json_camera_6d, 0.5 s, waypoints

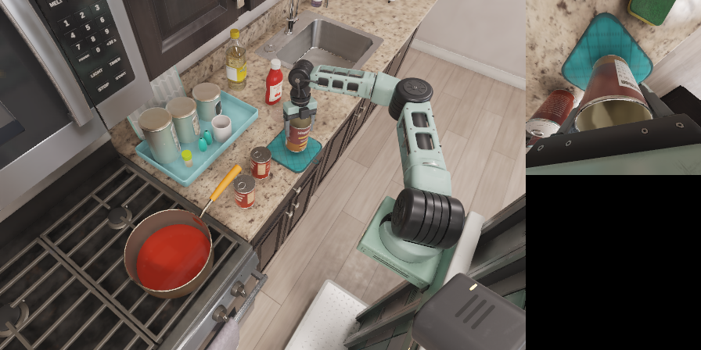R 136 -169 1181, 4 72 70, 94 -27 21, 85. Camera 1907, 3 -56 -83
{"arm": {"position": [0.136, -0.169, 1.181], "rotation": [-0.338, -0.645, 0.685, 0.940, -0.265, 0.214], "gripper": 0.085}}

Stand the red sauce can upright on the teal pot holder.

{"arm": {"position": [0.135, -0.159, 1.197], "rotation": [-0.337, -0.647, 0.684, 0.940, -0.265, 0.213], "gripper": 0.075}}
